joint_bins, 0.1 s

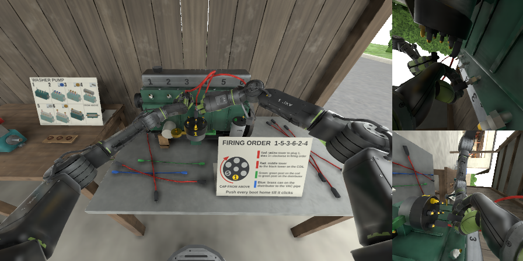R joints 88 35 -83 76 -46 45 68, 616 -31 354, 64 45 -62, -48 87 14, 13, tips 14 31 124, 23 58 125, 5 59 125, -10 43 56, -22 42 51. L joints 64 28 -65 65 2 30 -54, 705 50 381, 81 -34 48, 25 94 25, 13, tips 14 -33 124, 23 -61 125, 6 -61 125, -10 -43 56, -22 -42 51. Torso joints 399. Base. Head 0 41. Camera 108 0 676, 75 0 -66, 0 -100 0

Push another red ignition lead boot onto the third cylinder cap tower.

128 128 128 128 128 128 128 0 128 128 128 128 128 128 128 128 128 128 128 128 128 128 128 127 126 129 123 130 133 129 0 129 126 126 127 129 127 128 128 128 128 128 128 128 128 128 128 128 128 128 128 128
